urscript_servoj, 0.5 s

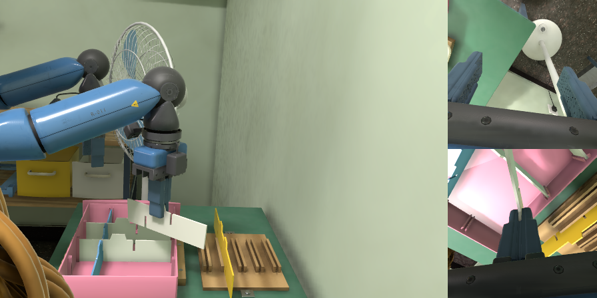R joints 5 -7 118 0 -111 54, 384 -244 128, 1 0 -100, 86 50 1, 2. L joints -20 -11 122 0 -111 20, 341 120 129, 0 0 -100, 0 100 0, 94. Torso joints 714. Base. Camera 110 -971 457, 47 85 -26, 88 -46 8
servoj([0.0958, -0.1192, 2.0557, 0.0051, -1.9290, 0.9501]) # right
rq_move(249) # right
servoj([-0.3511, -0.1908, 2.1228, 0.0004, -1.9324, 0.3513]) # left
rq_move(0) # left
set_torso([0.714])
set_base([0.000, 0.000, 0.0000])

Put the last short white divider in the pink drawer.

servoj([0.1800, -0.3176, 2.2118, -0.0002, -1.8946, 0.2783]) # right
rq_move(255) # right
